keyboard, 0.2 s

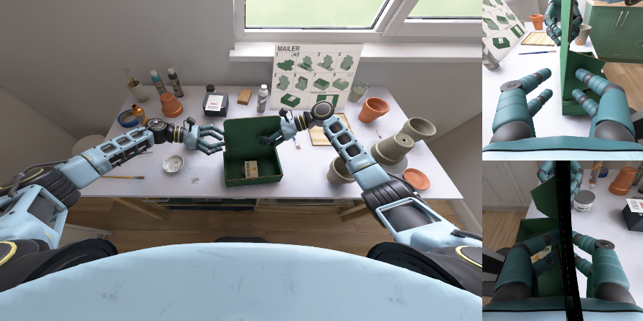R 75 487 387, -87 49 -3, -4 0 100, 1, tips 19 -9 127, 19 8 128, -19 10 129, -19 -13 129. L -81 497 378, 95 31 5, 6 0 -100, 34, tips 18 26 131, 19 -24 131, -19 -24 131, -19 24 131. Base. Head 1 60. Camera 1394, 0 86 50, 100 0 0

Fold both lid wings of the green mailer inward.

R> x1 L> a3 f1 s1 q1 z19 thumb 1 5 0
